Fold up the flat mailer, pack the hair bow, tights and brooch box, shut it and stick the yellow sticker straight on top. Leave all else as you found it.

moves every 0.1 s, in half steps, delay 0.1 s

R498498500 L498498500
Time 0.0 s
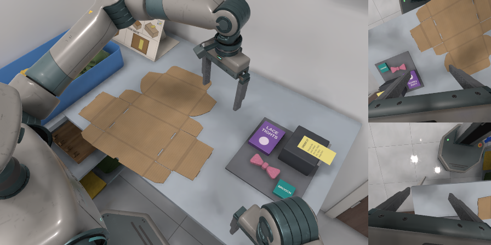C554 R540675279500600500438500578128e554632200 L527654389500600500438500578128e452599427

L527494508504506484500
L574488519509512461500
L615474528516522440500
L634460532520526429500
L635438528523532425500e484506515
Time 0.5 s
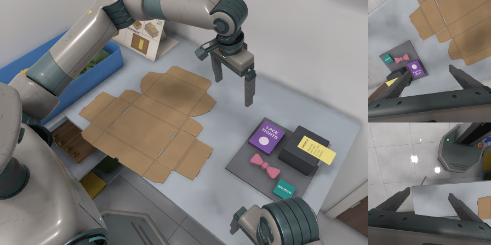C554 R541675279500600500438500578128e554632199 L540652392522597505445508583128e451600428

L628422523527536426500e482506516
L618404514531540427500e482506516
L608392504533542427500e484512517
L594380490536544430500e484510515
L581372479538546431500e486516515
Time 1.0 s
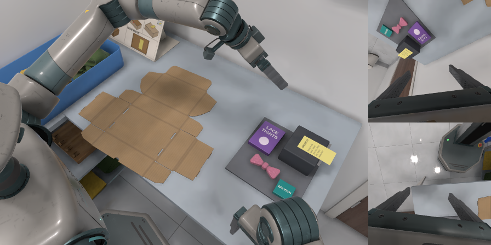C554 R541675279500600500438500578128e554632199 L566634396569572509476511596128e447601431

L561366465542548432500e486516515
L546364451546548432500e484518517
L524366438547550435500e484518517
L509368424551552436500e484516515
L489376411553552438500e484514515
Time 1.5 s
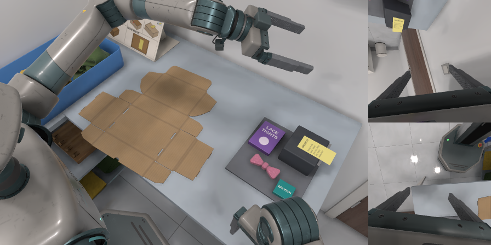C554 R541675279500600500438500578128e554632199 L578607387595531496510482598128e444603434

L471388401557554439500
L452404393558554441500
R496498501 L437420387560554444500
R500492516500516500500 L422440384561554446500
R507482543500542500500 L409458383563554449500
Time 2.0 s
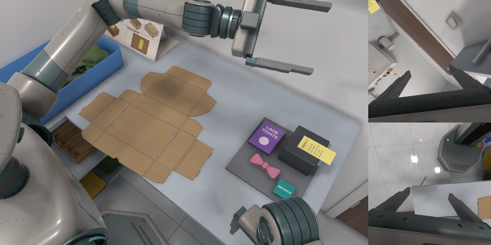C554 R540675279500600500438500578128e554632199 L571586365593498464527436572128e440603437

R514474565500566500500 L396482387565556449500
R515470579500578500500e542478585 L389504391566556451500e477472501
R517468582500582498500e536466584 L381528399568556454500e466448496
R517466580500584498500e530450578 L372550404574556455500e465440492
R515466579500584498500e525448573 L359570409578560454500
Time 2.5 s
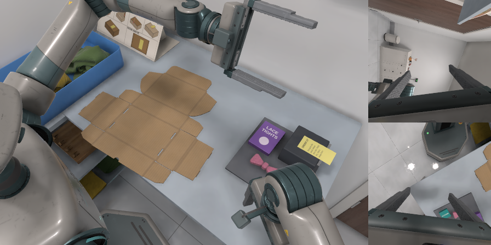C554 R544670293500600500483500598128e560629213 L551585343570495429518405524128e434596438

R515468579500584498500e522454577 L366584431575556459500
R515470581500582498500e518452576 L373604455573554465500
R514472583500582500500e514450575 L379616475575552468500
R512472583500584500500e510450574 L382628496574552470500
R510474582500584498500e509460578 L386632515576552472500
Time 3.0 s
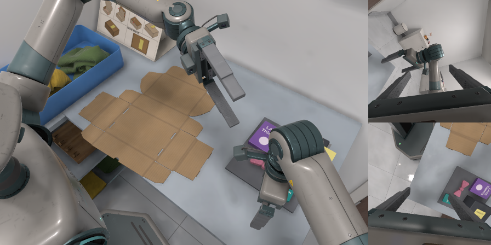C554 R548664310499600499543501590128e565618229 L524605330540524412487406469128e425584436

R508478584500584498500 L393638539578552474500
R506482583498582498500 L402636560579550479500
R503484585498582498500 L412634583580548481500
R501486586498582498500 L420628601580546483500
R497488585498584500500 L426618619581544487500e478440462
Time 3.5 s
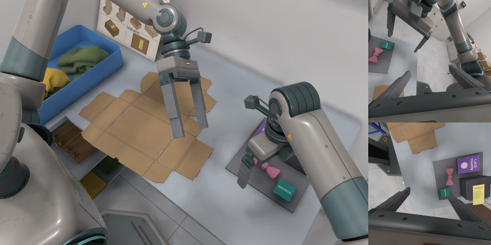C554 R550660328499600498588502548128e566611247 L503634341518566427454440435128e419573432

R495492587496584499500 L435606633580542489500e479438456
R493494587496582499500 L442590647581538494500e480434450
R492496588496582499500 L448574658581536496500e481442455
R490496590496582499500 L452554668582532498500e483466476
R490498590496584499500 L455534672582530500500e485488495
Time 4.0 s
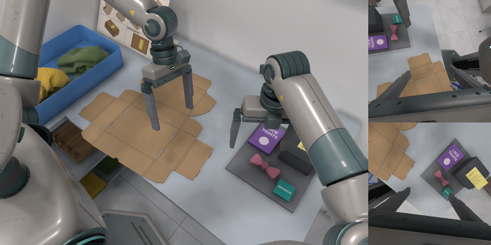C554 R549659347497600495599503488128e565606266 L490655371507595471430484430128e413561424

R488498590496582499500 L468518641566520500500e490504506
R490500588496582499500 L483506586539512501500
R490498582496576499500
R492498574498570498500 L499498504506500501500
R494498554498550498500
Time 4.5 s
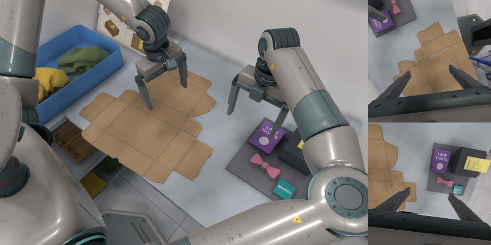C554 R547659366493600493575501434128e560603285 L484659393506600504422507438128e409560425

R495498530500528498500
hold
hold
hold
hold
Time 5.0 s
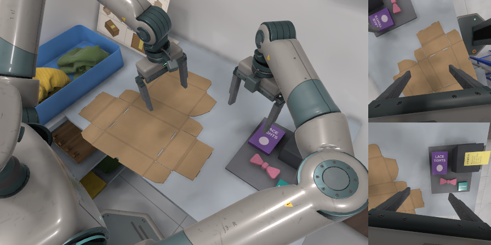C554 R546659372493600494563500422128e558602291 L485659393505600505422507438128e410559424

hold
R498496498
R497496495 L497498497
hold
hold
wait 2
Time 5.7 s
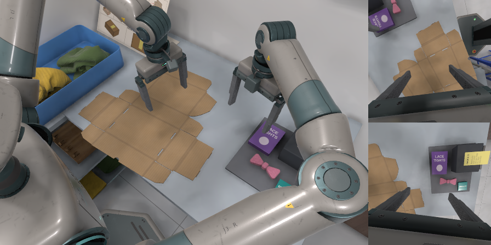C554 R546658371493600494563500422128e558602291 L484659392505600504422507438128e410559424

B496500505
B484501518
B468502535
B454502550
B444502560
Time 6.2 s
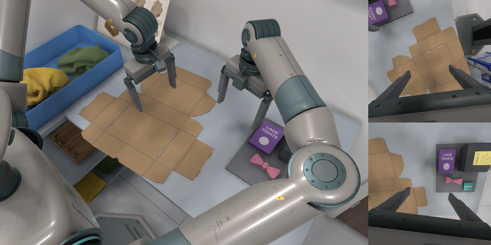C554 R535659375493600494568500426128e553602294 L472659392504600505427506432128e398559420

B439502566
B440502565
B447501559
B458501548
B472501533
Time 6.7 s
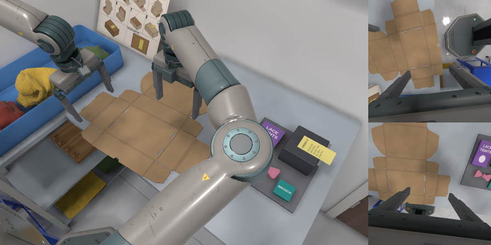C554 R489658381495600493582500443128e526602307 L424658384504600506443507418128e348559396

R506502501 B487501515
hold
hold
hold
hold
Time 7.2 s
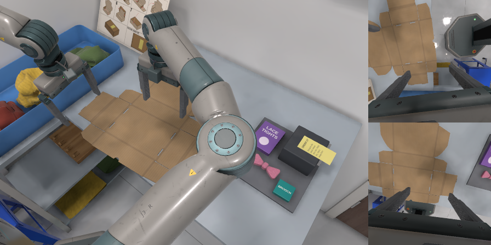C554 R482659383495600492584500446128e518602310 L417659383503600506447507416128e336560388

hold
hold
hold
hold
hold
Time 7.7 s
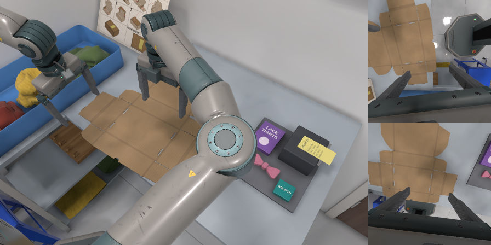C554 R482659382495600493584500446128e519602309 L416659382504600506447507416128e336559388

hold
E502500
E518503
E543507
E565511
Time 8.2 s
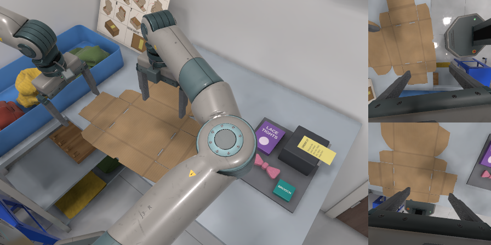C554 R482658382495600493584500446128e519602309 L416659382504600506446507416128e336559388

E570511
E552508
hold
hold
hold
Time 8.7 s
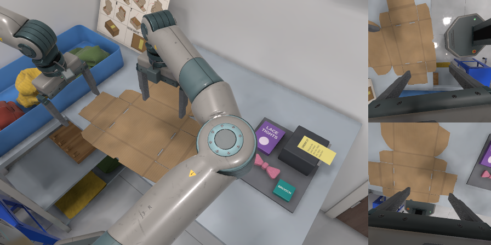C554 R482658382495600493584500446128e519602309 L416659382504600506447507416128e336559388

hold
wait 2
R478514514497500503500 L512524495
R458532531493500504500 L525550495
R434552549490500506500 L538580491
R423562558490500506500 L544594493e578556541
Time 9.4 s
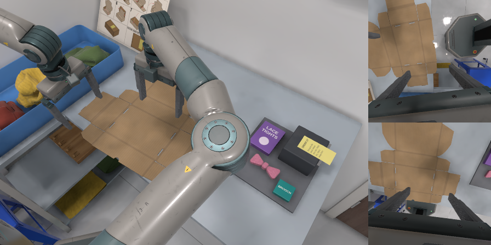C554 R478661385494599490584500446128e516603312 L419664381503600506447507416128e339561389

R416564562488500508500 L547600491e582566543
R416564562488500508500 L548600488e584568539
R417568560490500506500 L546594489499500498500e583558526
R425574554492500507500 L543588489e577552518
R442584540494502505500 L539576490
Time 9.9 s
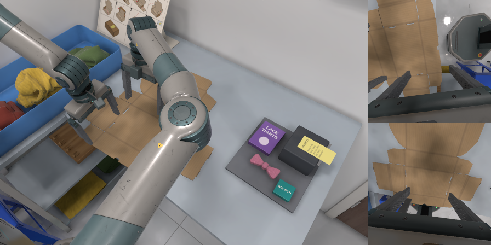C554 R461676398488597481584499446128e500612330 L429685380503600505446506416128e356572396

R464590526 L530562492500502500500e550554518
R482586510498500501500 L520538493e528542518
R493574504 L510518497
R497546500
R499522498
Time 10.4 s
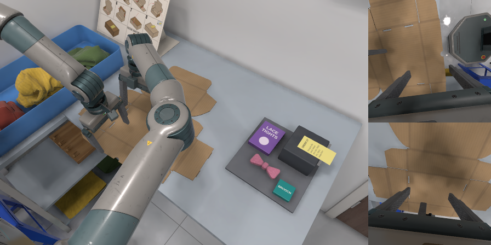C554 R454694403486596478584500446128e491624337 L434695379503600505446506416128e366580398

R500504497
hold
L500498497
R500502497 L500502497
R499518498 L497518497
R497536497 L497536497e507538518
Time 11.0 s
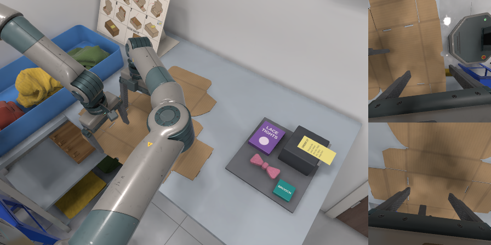C554 R454696403486597478584500446128e491626337 L434695379503600505446506416128e365580399

R499548498 L499546498e504556529
R499546498 L500544500e505556527
R499542498 L500528500
R499536496
R500524497
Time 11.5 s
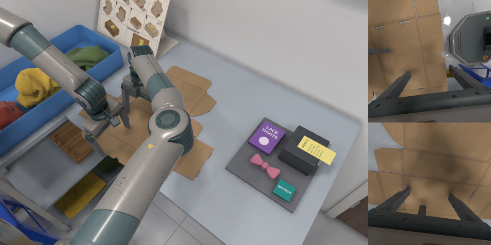C554 R454704403486597478584500446128e491631338 L434704379503600505446506416128e367589403

hold
hold
hold
hold
hold
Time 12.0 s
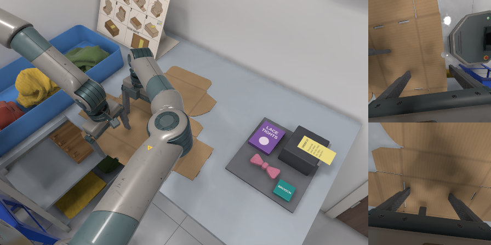C554 R454706403486597478584500446128e490632338 L434704379503600505446506416128e367589403

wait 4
L500510500
L501518502
L505518509
L512510516
L510502515
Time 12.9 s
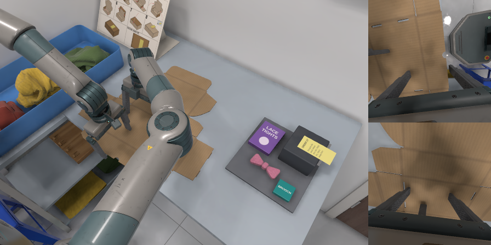C554 R454706403486597478584500446128e490632338 L434706380503600505446506416128e368591403

hold
L504492505
L504486505
L505480506
L505476506
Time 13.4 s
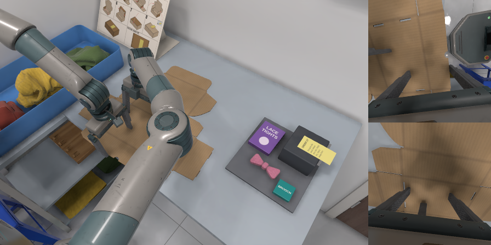C554 R454706404486597479584500446128e490632338 L435706381503600504446505416128e368592404

L507472508506500495500
L507466508512500492500
L508458509522500486500
L506450510530498482500
L508444512536500477500e492450475
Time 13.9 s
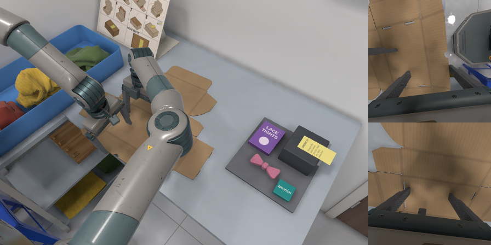C554 R454706404486597479584500446128e491632338 L436700382507599512446514417128e366587402

L508444509537500476500e488466484
L495458488533500480500e497482490
L481482469524500485500e510494494
L477520461515500490500e528518502
L481552469e539542511
